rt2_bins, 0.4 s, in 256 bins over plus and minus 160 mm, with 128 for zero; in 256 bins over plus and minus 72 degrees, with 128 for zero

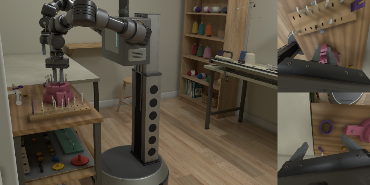R 458 -328 219, 0 0 -100, -24 97 0, 110. L 501 157 153, 0 0 -100, 87 -50 0, 20. Base. Camera 807 1631 531, -45 -85 -29, -88 47 2

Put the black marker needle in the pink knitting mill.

0 128 128 128 128 128 128 0 119 172 105 128 128 169 209 128 128 128
